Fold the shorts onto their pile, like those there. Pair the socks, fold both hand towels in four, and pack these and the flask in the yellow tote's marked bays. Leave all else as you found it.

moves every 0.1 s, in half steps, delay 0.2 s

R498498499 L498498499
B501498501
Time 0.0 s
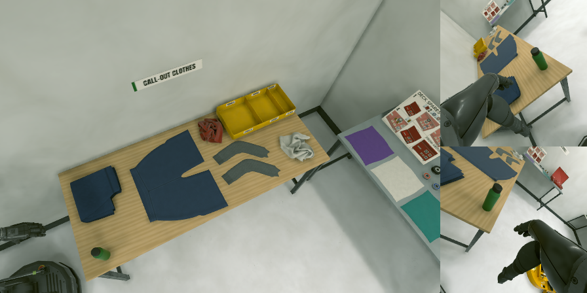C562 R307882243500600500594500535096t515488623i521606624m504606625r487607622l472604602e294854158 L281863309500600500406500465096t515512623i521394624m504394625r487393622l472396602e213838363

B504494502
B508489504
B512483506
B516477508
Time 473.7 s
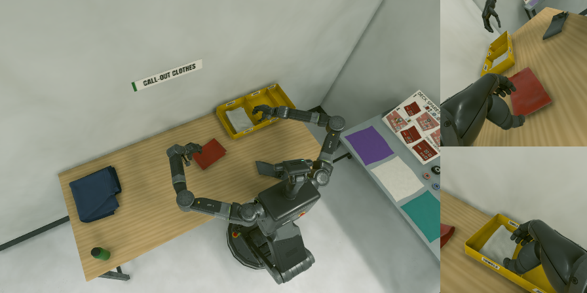C562 R573883507466594497447483583044t515517624i521576625m504576626r487576621l473578609e677833460 L473902443509599506422511439057t515489624i521417625m504417625r487416621l472414609e467855353

hold
hold
hold
hold
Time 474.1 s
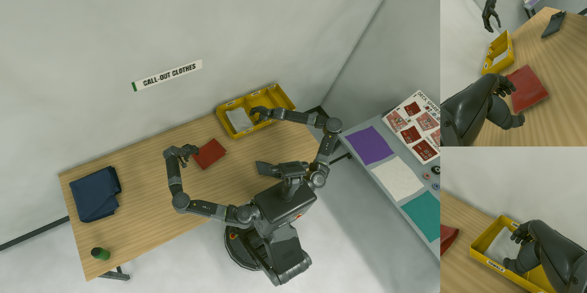C562 R572883506465594497447483583044t515517624i521576625m504576626r487576621l473578609e675833459 L471901442509599506422510439057t515489624i521417625m504417625r487416621l472414609e465855352

hold
L499498497
hold
hold
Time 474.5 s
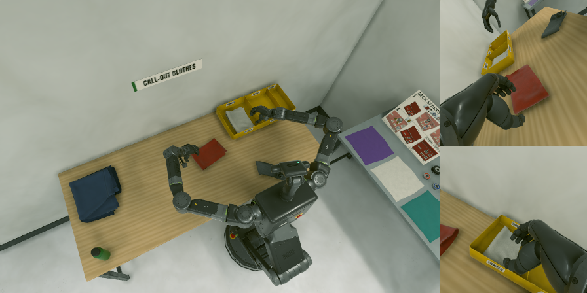C562 R571883505465594497447483583044t515517624i521576625m504576626r487576621l473578609e675833459 L471902442509599506422511439057t515489624i521417625m504417625r487416621l472414609e465855352

hold
L503498499
L508504506t500501500i500499500
L516512513501502498500i500498500m500499500r501499500l501499500
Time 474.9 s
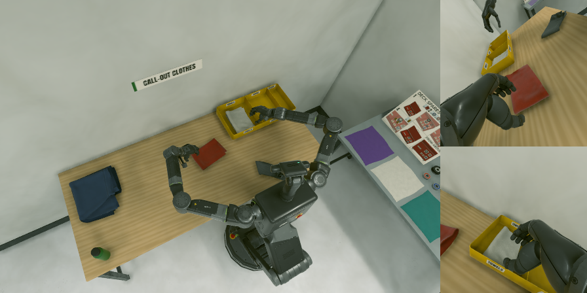C562 R571883506465594497447483583044t515517624i521576625m504576626r487576621l473578609e675833459 L471902442509599506422511439057t515489624i521417625m504417625r487416621l472414609e465855352

L523524520t500501500
L528534526504502498500t500502500i500498500m500498500r500498500l500499500
L529540524504502498500
L526540522504504498500t500502500i500498500m500498500r500498500l500499500
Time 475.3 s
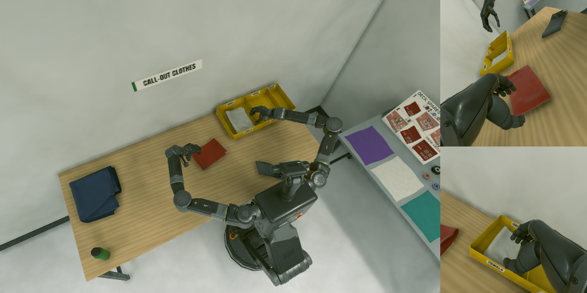C562 R572883506465594497447483583044t515517624i521576625m504576626r487576621l473578609e675833459 L475907446510599507421512440060t515491624i521415625m504416625r488415621l473413609e466858356

L519542515502504497500
L515544510502502497500
L509546504e505518511
L508546503
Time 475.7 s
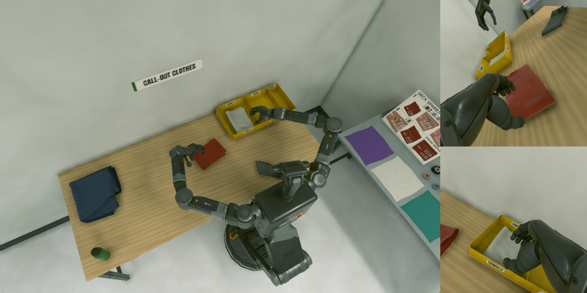C562 R572883506465594497447483583044t515517624i521576625m504576626r487576621l473578609e675833459 L480917450513599509420515442063t515492624i521414625m504414625r488413621l473412609e468863360

L504538501
L503526499502502501500
L501512498
hold
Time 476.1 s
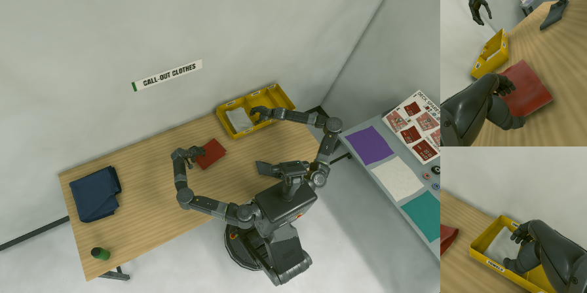C562 R572883506465594497447483583044t515517624i521576625m504576626r487576621l473578609e675833459 L480925450513599509420515443064t515492624i521414625m504414625r488413621l473412609e469866361

hold
L501500498
L501506498
L501512498
L501516498
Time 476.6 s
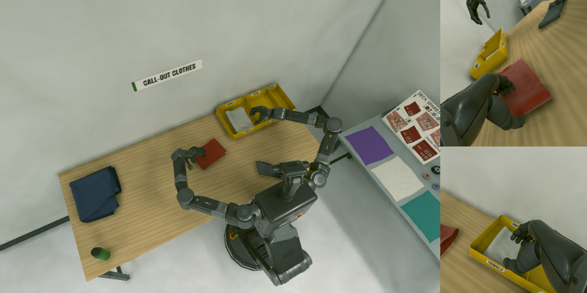C562 R572883506465594497447483583044t515517624i521576625m504576626r487576621l473578609e675833459 L480926450512599509420515443064t515492624i521414625m504414625r488413621l473412609e469867361

L501520498
L501518498
L501514498
L501510498
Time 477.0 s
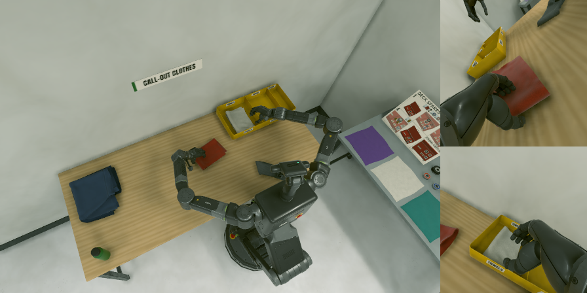C562 R572883506465594497447483583044t515517624i521576625m504576626r487576621l473578609e675833459 L480930450513599509420516443064t515492624i521414625m504414625r488413621l473412609e470869362

hold
Li499500500
hold
Li499500501
Lt500498501i500501501r500503500l500502500
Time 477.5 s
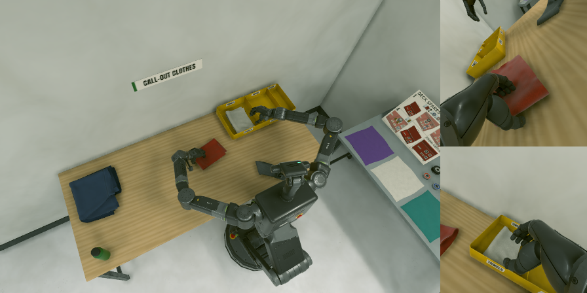C562 R572883506465594497447483583044t515517624i521576625m504576626r487576621l473578609e675833459 L480931451512599509420515443064t515492624i521414625m504414625r488413621l473412609e470870362

Lt500494500i500504500m500501500r500506500l500506500
L504508498501500498500t501487499i500507499m500503500r500506500
L504508501502498497500t502474497i500513499m500506500
L504506501t502472495i500516498m500509499r500504500l500502500
L503504499501500498500t501479495i500516498m500509499r500506500l500505500
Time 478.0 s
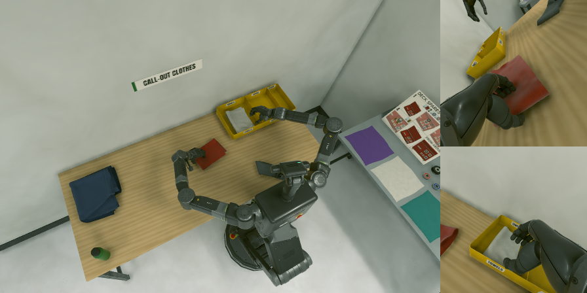C562 R572883506465594497447483583044t515517624i521576625m504576626r487576621l473578609e675833459 L481931451514598510420517442040t516474623i521420625m504419625r488420621l473418609e470870362

L502504497501500498500t500492498m500508500r500507500l500506500
L502504497502500497500t500503502i500505500m500503501r500503500
L501504498t499513504i500499501m500500501l500501500
L501504498499500497500t499518504i500495501m500498501r500498500l500498500
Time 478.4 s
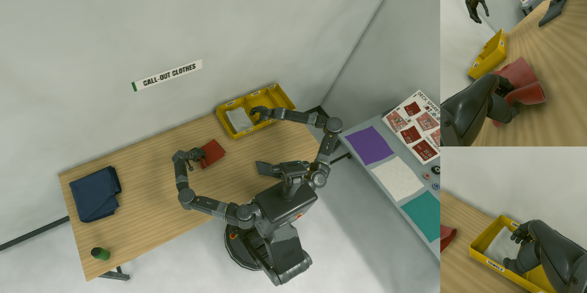C562 R572883506465594497447483583044t515517624i521576625m504576626r487576621l473578609e675833459 L482931452516598512420520443021t516463621i521429624m504426624r488426621l473424609e470871362

L504504498502500497500t499514502i500497501m500500501r499500500l500500499
L506504499502500497500
L504506501502500497500t499502500i500501500m500502500r500502500l500502500
L504506501503500495500t500497500m500501500r500506500l500505501
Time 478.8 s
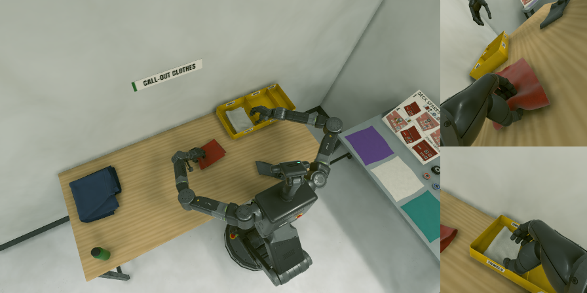C562 R572883506465594497447483583044t515517624i521576625m504576626r487576621l473578609e675833459 L483931452519597514421523443037t515478624i521427625m504426625r487426621l473424609e470872362

L506506499503500495500t500488498i500505499m500502499
L504508501504500493500t502476494i500511498m500505499
L506506502504500493500t504466487i500517495m500508497l500502500
L506502499504500493500t503471487i499518495m500509498r500503500l500503500
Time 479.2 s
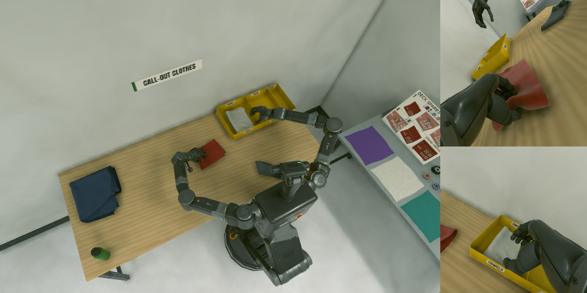C562 R571883506465594497447483583044t515517624i521576625m504576626r487576621l473578609e675833459 L483931453523596517422528444017t516463621i521432624m504430624r487431621l473429610e471874362

L504502498504500493500t502481492i499515496r500504500l500504500
Lt502486495i499513497l500504500
Lt501491497i500511497m501505499r500504500l500504500
Lt501496499i500508498m501504500r500504500
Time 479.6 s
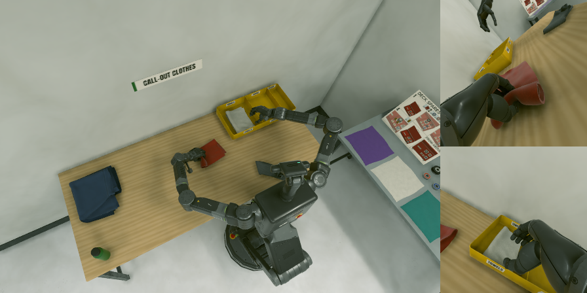C562 R572883506465594497447483583044t515517624i521576625m504576626r487576621l473578609e675833459 L484931453526594519423533445012t516460620i521433625m504432624r487433622l472433610e471876361

Lt500500501i500506499m500503500
Lt500502501i500505499m500502500
Lt500502501i500503500m500501500r501503500l500501500
Lt499502501i500502500
Lt499502501
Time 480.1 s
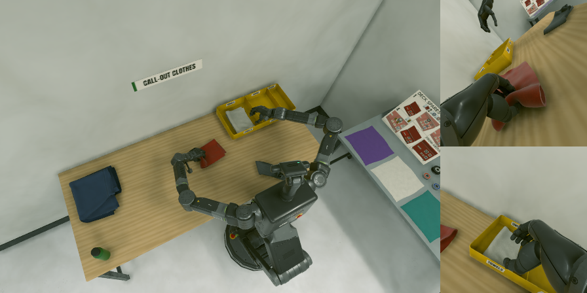C562 R572883506465594497447483583044t515517624i521576625m504576626r487576621l473578609e675833459 L484931453526594520424533445017t516466623i521434625m504433625r487436622l472436610e471876361

Lt499502501i500501500r500502499
hold
L501504498502500497500t500497499i500503499m500501500
L503504499504500493500r500502500l500501500
L504506501507500490500t501488496i500507498m500503499
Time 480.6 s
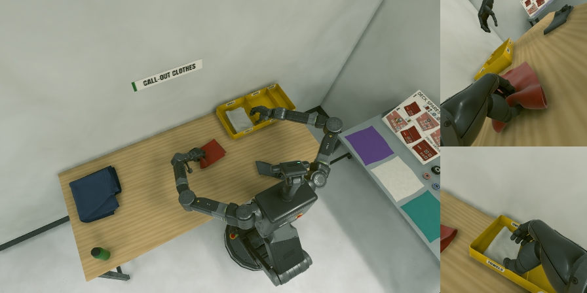C562 R572883506465594497447483583044t515517624i521576625m504576626r487576621l473578609e675833459 L484931453528594521424535445018t516467623i521435625m504434625r487437622l472436610e471876361

L504506501509500487500t502478491i500513496m500506498
L507504500510502485500t504468484i499519493m500509497
L507504500510500485500t504469484i499519493
L506504502508500488500
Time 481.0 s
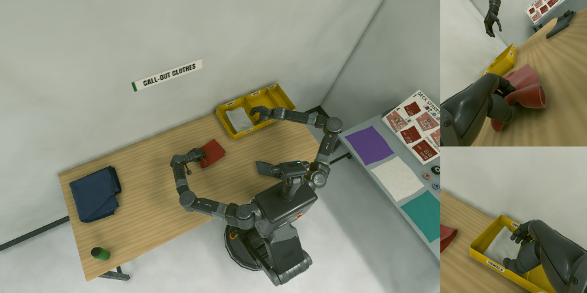C562 R571883506465594497447483583044t515517624i521576625m504576626r487576621l473578609e675833459 L485931454535590526427544447011t516462622i521436624m504435624r487438622l472437610e473880362

L504504501506500492500t504471485i499520493m501509497r500502500l500501500e511520505
L504502501503500495500t504471485m501510497e509520504
L504502498502500497500t504471485i499521493e508516503
Lt504470484i500522492m500511496r500503499l500501500e506510502
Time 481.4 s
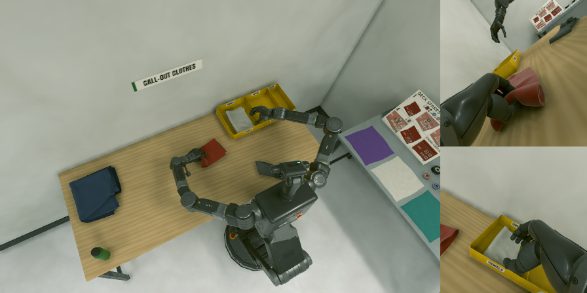C562 R572883506465594497447483583044t515517624i521576625m504576626r487576621l473578609e675833459 L486932454542586530431552450010t516460621i520435625m504435625r487438622l472438610e474883362

Li500523492l500502500
hold
Lm501511496r500503499
Lr500504499
Lt504469484
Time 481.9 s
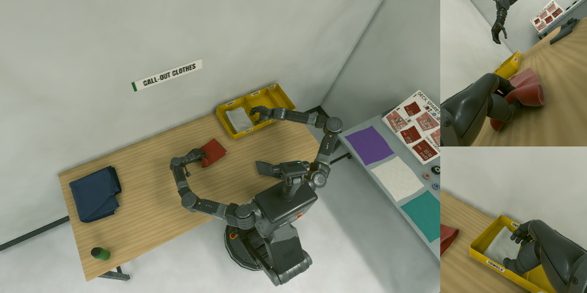C562 R572883506465594497447483583044t515517624i521576625m504576626r487576621l473578609e675833459 L486932454542585531431552450009t516460622i522436626m504436625r487439622l472440610e475885362

hold
Li498523491m500511496
Lm500512496l500501500
Lt504469483
Li498524491
Lm501512495r501504499
L503494499498500503500
L503482499494500508500t504468483
L506466502489500512500
L508452503487498516500r500504499l500501500
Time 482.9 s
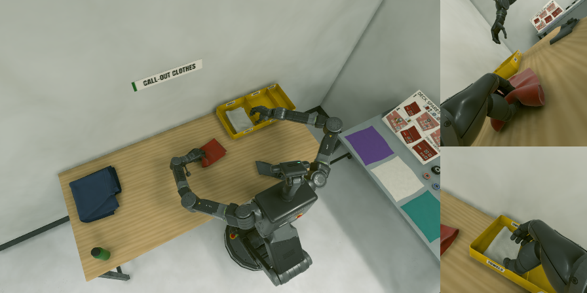C562 R571883506465594497447483583044t515517624i521576625m504576626r487576621l473578609e675833459 L486930454540587529429550449009t516460622i521436626m504436625r487440622l472441610e474883361

L511440505489498517500m500512495
L513436506490498515500t504467482
L518434512492500512500i498524491e489454509
L522436514493500510500
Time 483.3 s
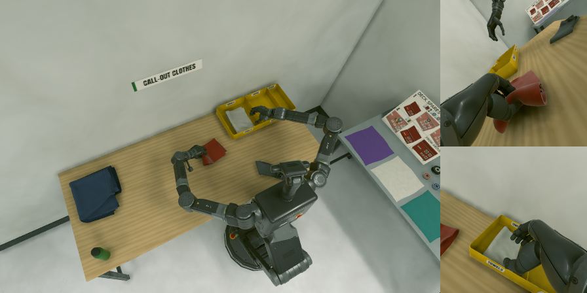C562 R572883506465594497447483583044t515517624i521576625m504576626r487576621l473578609e675832459 L488919455530593522425537445009t516461623i521436626m504437625r487440622l472442610e471875360

L527436518494500508500
L528438519494500508500m501512496r500504499l500501500
L531440518496498507500
L533440519494496506500
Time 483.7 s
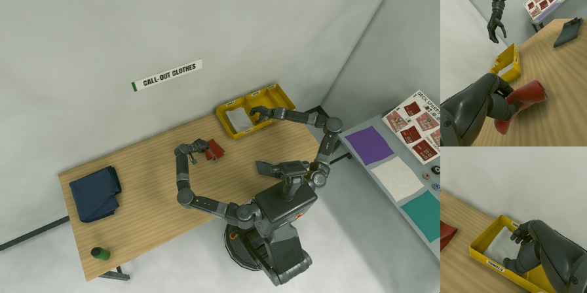C562 R572883506465594497447483583044t515517624i521576625m504576626r487576621l473578609e675833459 L492907459523596517423529444009t514461623i517437626m503438625r487441622l472442610e470867363

L534440520495496504500t506465481i503524490
L535440523497496505500e508464524
L535442523497496505500e509460525
L532442521497496505500e511464524
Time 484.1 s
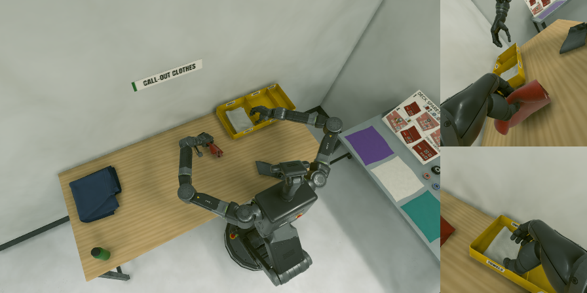C562 R572883506465594497447483583044t515517624i521576625m504576626r487576621l473578609e675833459 L499895464519597515423524441009t516462623i521438626m504439625r487442622l472443610e471860368

L524446514498490503500m501512495e506470513
L518448509499480502500e498468499
L513448506502472501500e493468486
L511450502503468499500e492468483
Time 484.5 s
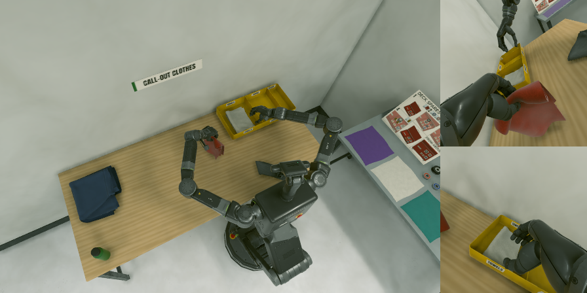C562 R572883506465594497447483583044t515517624i521576625m504576626r487576621l473578609e675833459 L505882468515598514430521432009t516462623i522438626m504438625r487442622l472443610e472853371

L511450502504468498500e492466480
L509452501502466497500
L506458502501466498500
L505458503503466499500r502507497l500501500
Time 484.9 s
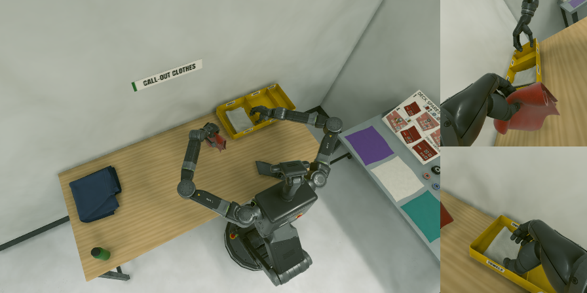C562 R572883506465594497447483583044t515517624i521576625m504576626r487576621l473578609e675833459 L506874469513597519445523419009t515462623i522438626m505438625r487441622l472443610e470846367

L504468501503466499500
L504472501504466501500r501507497
L503474502506466499500
L502476504506466499500
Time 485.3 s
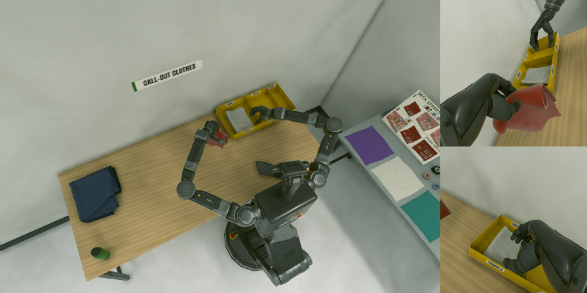C562 R572883506465594497447483583044t515517624i521576625m504576626r487576621l473578609e675833459 L507866470507597524469525408009t513462623i523438626m505438626r487442622l472444609e470839364

L501476506506466499500t507464481
L500478507504466501500e509468504
L499478509506466502500e512468508
L501478510506466502500
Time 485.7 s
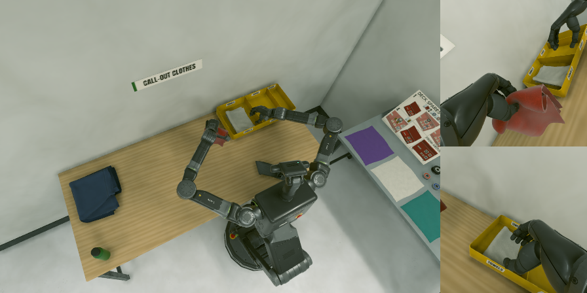C562 R572882506465594497447483583044t515517624i521576625m504576626r487576621l473578609e675833459 L507862472501596529493529405009t512462623i523439626m505438626r487442622l472444610e471833363

L498484511506466499500i497523490
L497480512507466500500
L494486513506464502500
L496486514506464502500
